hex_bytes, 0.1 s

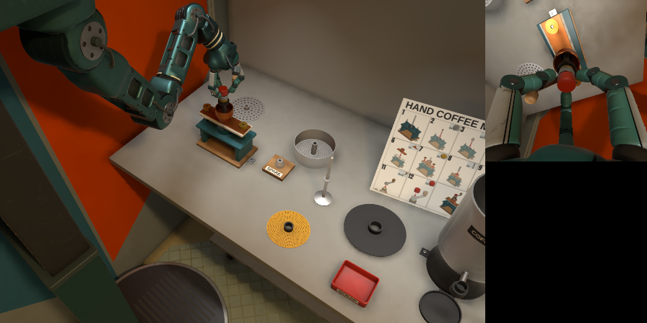R -74 766 965, 0 100 0, -100 0 0, 34, tips 0 -26 152, 22 13 153, -22 13 153. Base. Camera 1774, -2 75 66, 100 2 0

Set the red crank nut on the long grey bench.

800800800800800800CC58008297FF7DB7E77FC82B7E67FE800800800
